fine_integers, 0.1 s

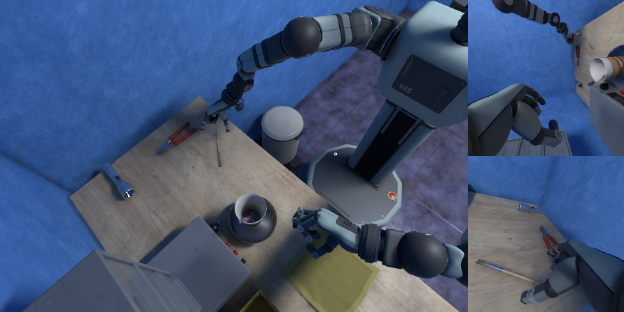R 531 -444 56, 38 29 -88, 65 -76 3, 55, tips 13 -6 104, 12 87 104, 5 37 62, -8 34 55. L 674 26 318, 71 -36 -61, 22 93 -29, 21, tips 13 -16 91, 13 -63 92, 6 -37 62, -8 -34 55. Camera 810 54 896, -26 -39 -88, -72 69 -9
53123,-44443,5610,-27325,-10268,-7018,5507,1262,-580,10401,1244,8703,10425,546,3671,6205,-810,3397,5539,67447,2599,31765,1074,22576,-4547,2125,1345,-1587,9074,1349,-6278,9186,554,-3665,6244,-832,-3403,5520

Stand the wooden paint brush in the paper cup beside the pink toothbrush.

53500,-44086,5843,-27699,-10694,-5817,4053,1262,620,9401,1244,7703,10025,538,3665,6127,-809,3399,5491,67453,2628,31758,1075,22578,-4546,2184,1345,-1620,9124,1358,-6229,9158,555,-3669,6216,-832,-3355,5476
